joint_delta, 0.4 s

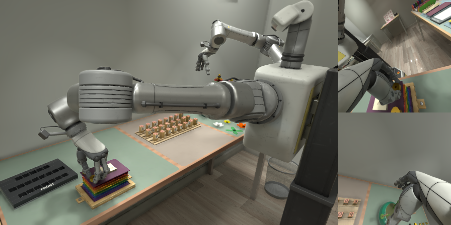R joints 86 77 -60 107 -109 95 -105, 602 -303 318, 1 0 -100, 87 -49 1, 104, tips 9 -10 133, 25 112 135, 7 113 135, -11 113 131. L joints 63 92 -77 103 122 -98 -139, 422 531 95, 0 -2 -100, 94 33 0, 17, tips 16 -33 134, 26 -65 136, 6 -67 135, -11 -47 60. Torso joints 676. Base. Camera -161 834 569, 62 -70 -36, -73 -68 5

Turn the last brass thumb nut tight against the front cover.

L489488504642281427241485t501487496i498507498m500505498r500500500 B500500500
